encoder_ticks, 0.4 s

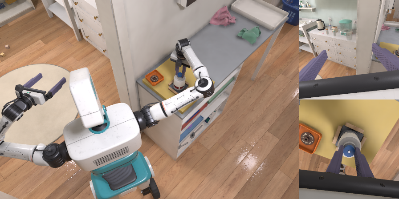R joints 21 111 -22 93 -70 89 50, 327 -576 177, 0 0 -100, -82 -58 0, 31. L joints 84 59 -16 135 95 -80 -137, 373 133 477, 70 -65 -29, -66 -75 9, 128. Torso joints 365. Base. Camera -515 -32 1413, 51 -20 -84, -41 -91 -4
2285,3314,1797,3109,1250,3060,2616,31,3002,2715,1863,3580,3127,1138,489,128,365,0,0,2048

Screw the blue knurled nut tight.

2229,3370,1789,3110,1308,3003,3134,0,3002,2715,1862,3580,3127,1138,488,128,365,0,0,2048
